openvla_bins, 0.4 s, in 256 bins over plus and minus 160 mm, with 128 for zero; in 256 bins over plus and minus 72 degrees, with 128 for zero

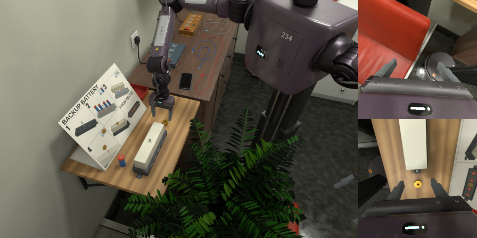R -81 -13 1265, -3 73 68, -95 -23 20, 72. L 557 275 863, -57 59 58, -11 -75 65, 110. Base. Camera 1879, 1 -68 -74

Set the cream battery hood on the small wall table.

105 154 59 111 124 132 166 128 128 128 128 128 128 255 128 128 128
